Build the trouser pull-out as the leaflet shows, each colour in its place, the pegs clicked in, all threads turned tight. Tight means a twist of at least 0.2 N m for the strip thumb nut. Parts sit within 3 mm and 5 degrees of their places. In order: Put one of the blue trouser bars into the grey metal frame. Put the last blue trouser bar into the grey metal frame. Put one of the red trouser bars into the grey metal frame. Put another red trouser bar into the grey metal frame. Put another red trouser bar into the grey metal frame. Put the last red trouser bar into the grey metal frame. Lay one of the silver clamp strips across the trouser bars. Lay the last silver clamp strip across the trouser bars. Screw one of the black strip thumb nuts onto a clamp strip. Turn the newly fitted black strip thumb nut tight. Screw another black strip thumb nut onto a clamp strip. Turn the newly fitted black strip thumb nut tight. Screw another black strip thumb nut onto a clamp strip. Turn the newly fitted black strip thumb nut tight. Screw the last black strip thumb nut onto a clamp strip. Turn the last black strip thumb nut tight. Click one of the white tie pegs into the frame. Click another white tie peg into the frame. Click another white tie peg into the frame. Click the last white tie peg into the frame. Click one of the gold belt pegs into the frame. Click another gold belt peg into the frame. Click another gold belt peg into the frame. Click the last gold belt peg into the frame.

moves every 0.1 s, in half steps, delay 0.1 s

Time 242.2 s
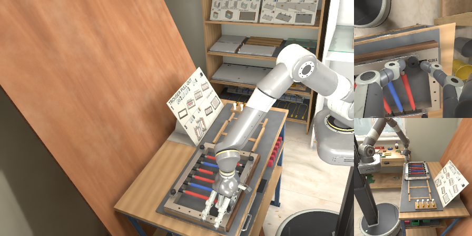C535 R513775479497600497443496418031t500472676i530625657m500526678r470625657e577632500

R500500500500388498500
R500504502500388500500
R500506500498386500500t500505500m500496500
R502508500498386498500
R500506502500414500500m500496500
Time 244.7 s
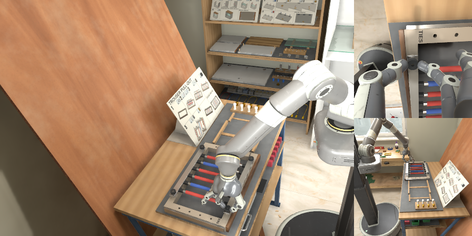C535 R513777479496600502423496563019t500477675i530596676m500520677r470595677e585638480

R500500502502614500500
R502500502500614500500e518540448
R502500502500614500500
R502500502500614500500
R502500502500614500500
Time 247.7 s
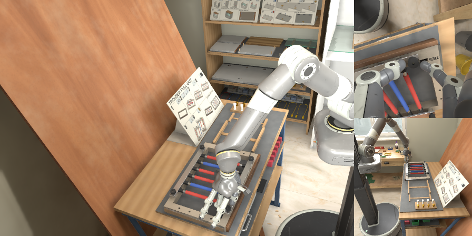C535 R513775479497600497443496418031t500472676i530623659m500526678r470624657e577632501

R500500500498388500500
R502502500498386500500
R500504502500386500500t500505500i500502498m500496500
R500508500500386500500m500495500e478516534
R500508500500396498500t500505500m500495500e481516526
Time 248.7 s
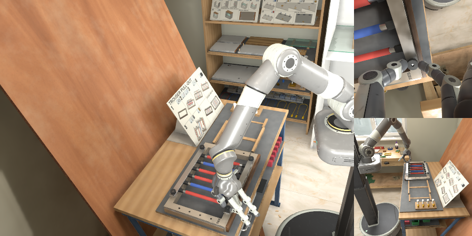C535 R513777479503600497571496430021t500477675i530618663m500521677r470621661e569635516

R500500500t500509497i500495504r500492506
R500500500500526500500i500498501r500492506
R500500500500574500500r500492505
R500500500500606500500r500492505
R500500500500614500500i500502498r500492505
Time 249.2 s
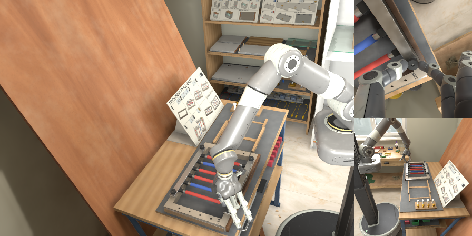C535 R513777479501600496530496405020t500477675i530604673m500520677r470607670e571634511

R500500500500614500500r500492505
R500500500500616500500
R500500500500616500500e524498446
R500500500500614500500
R500500502500614500500
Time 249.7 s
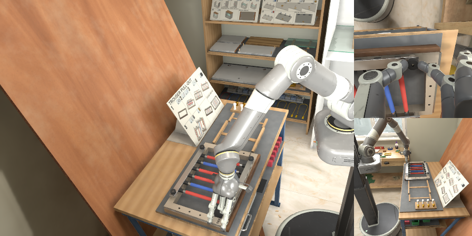C535 R513777479497600497435496424020t500477675i530602674m500520677r470600675e576633501

R500500502500614500500
R500500502502612500500
R500500502502612500500e525516434
R500500502500614500500
R500500502500616500500
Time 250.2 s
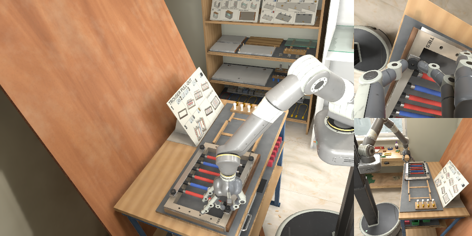C535 R513777479496600501406496534019t500477675i530602674m500520677r470600675e584636482

R502502502500614500500
R502500502502612500500
R502500502502614500500
R502502502500616500500e520542446
R502502502500614500500
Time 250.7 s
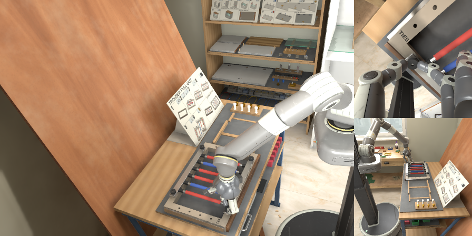C535 R513777479499600504479496598019t500477675i530602674m500520677r470600675e588643471

R502500502502614500500
R502500502502614500500
R502502502500614500500
R502500502500586500500t500505499i500503498m500494498
R502498502500540500500t500499500i500501500m500499500
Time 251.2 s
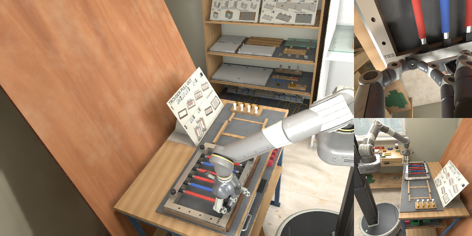C535 R513777479503600503576496565019t500477675i530602674m500519677r470600675e592655459

Rt500499500m500502500
Rt500497500m500503500
Rt500497500m500504500
Rr500502499
Ri500504498r500505497
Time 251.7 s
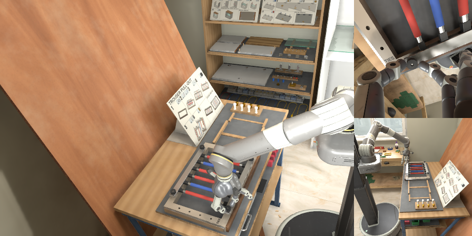C535 R513777480503600503582496557027t500473676i530602674m500523677r470600675e593657457

R500498500500474500500i500513491m500502500r500514491
R500494500500426500500t500499500i500515489m500502500r500515491
R500492500500394500500i500510493r500515490
R500494502500386500500i500514489r500512491e492458535
R502496500500386500500r500509493
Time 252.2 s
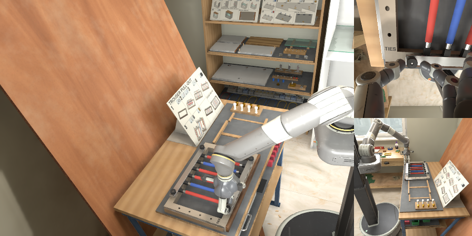C535 R513776480501600504535496593031t500472676i530614666m500526678r470617663e592651462

R502498498500386500500i500508493
R500498500500386500500
R500500502500386498500r500503497
R500500502500386500500i500503497
R500498500500388500500
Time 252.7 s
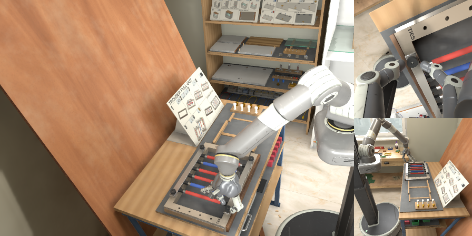C535 R513776480496600503424495565031t500472676i530622660m500526678r470622659e586638478

R500498500500388500500
R500500500500386500500i500504496e478482552
R500500500500386498500
R502500500500386498500
R500498502498386500500
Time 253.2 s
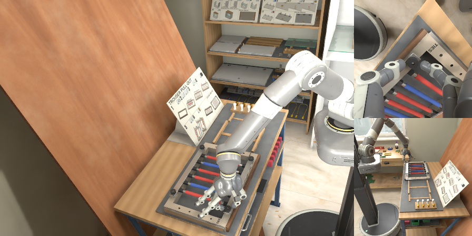C535 R513776479496600499404496471031t500472676i530622659m500526678r470622659e582633490

R500500502498388500500
R500502500500388500500
R500502500500386500500e477504544
R500504500500386498500t500505500i500503497m500496501r500502498
R500508500500388498500
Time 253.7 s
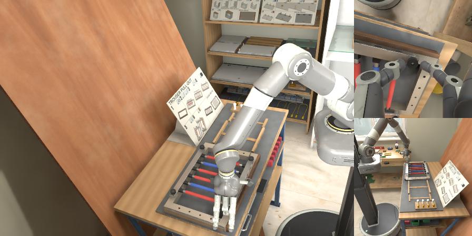C535 R513776479499600496484496401031t500472676i530622659m500526678r470622659e575632505

R500508502500414500500t500505500m500495500
R500504502500460500500t500502500i500503497m500497499
Rt500504498i500501499m500493497r500501499
Rt500507497i500497502m500488495r500497502
R500500500t500509496i500494505m500487495r500494505
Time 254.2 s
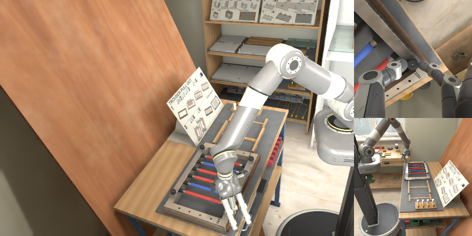C535 R513777479502600496534496406021t500476676i530620661m500521677r470620661e571634511

R500498500500528500500t500509497i500493505r500493505
R500498500500574500500i500495504r500495504
R500498500500606500500i500496503r500495503
R500498500500614502500i500494504r500494504e524492450
R500498500500614502500i500497502
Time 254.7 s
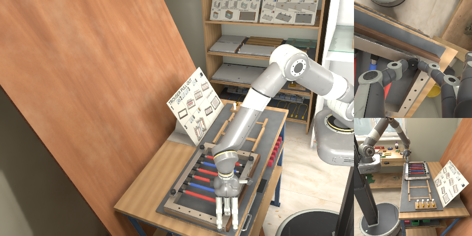C535 R513777479499600496475496403019t500478675i530611669m500520677r470610669e573634507

R500498500500614500500r500494503
R500500500500614500500i500499501r500496502
R500498502500614500500r500496502
R500498502500614500500r500495502e527512439
R500500502502614500500i500501499
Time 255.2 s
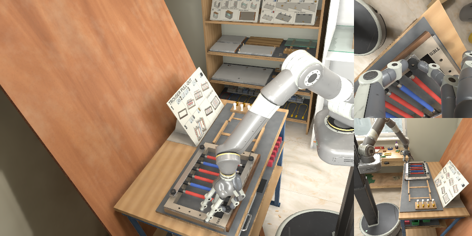C535 R513777479496600499402496479019t500478675i530607671m500520677r470603673e579634492

R500498502502614500500r500495502
R500498502500614500500i500501499r500495502
R502500502500614500500i500497502m500488496
R502500502502614500500
R502500502502614500500
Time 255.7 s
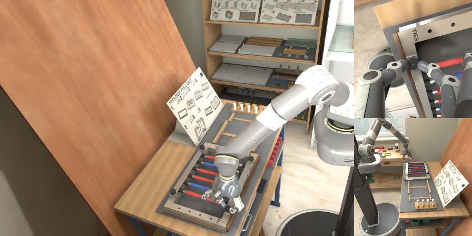C535 R513777479498600503439496579019t500477675i530606671m500520677r470595676e586640476

R502500502502614500500e522540446
R502500502500614500500i500500499
R502500502500614500500
R502500502500614500500i500499500
R504500502502614500500i500495503
